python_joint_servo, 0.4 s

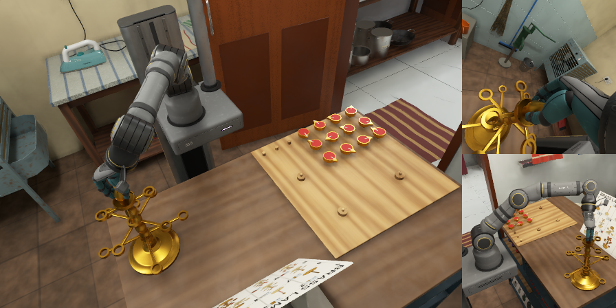R joints 8 45 -32 50 -15 95 97, 472 -289 282, 0 0 -100, -65 -76 0, 23, tips 13 19 105, 18 54 106, 3 55 106. Torso joints 592. Base. Camera 1013 -186 830, -66 24 -71, 44 89 -12
arm.servo_j([0.140, 0.781, -0.555, 0.869, -0.261, 1.659, 1.691])
arm.gripper.move(0.023)
arm.move_thumb(0.013, 0.019, 0.105)
arm.move_index(0.018, 0.054, 0.106)
arm.move_middle(0.003, 0.055, 0.106)
torso.move(0.592)
base.move(0.000, 0.000, 0.000)

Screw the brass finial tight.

arm.servo_j([0.081, 0.362, -0.469, 1.475, -0.415, 0.969, 1.100])
arm.gripper.move(0.034)
arm.move_thumb(0.013, 0.013, 0.105)
arm.move_index(0.018, 0.062, 0.106)
arm.move_middle(0.003, 0.062, 0.106)
